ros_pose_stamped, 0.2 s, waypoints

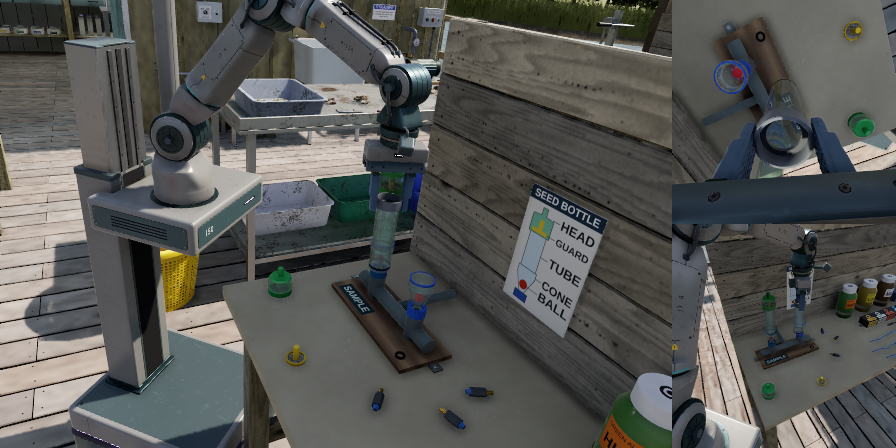R 600 -113 312, 0 0 -100, -90 -43 0, 49. Camera 760 -965 701, -26 85 -46, 94 33 8
pose: {position: {x: 0.6002, y: -0.1133, z: 0.3116}, orientation: {x: -0.847, y: 0.532, z: -0.001, w: 0.000}}
gripper: {position: 0.0490}

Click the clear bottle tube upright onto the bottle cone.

pose: {position: {x: 0.6480, y: -0.1065, z: 0.3361}, orientation: {x: -0.847, y: 0.532, z: -0.004, w: 0.003}}
gripper: {position: 0.0410}
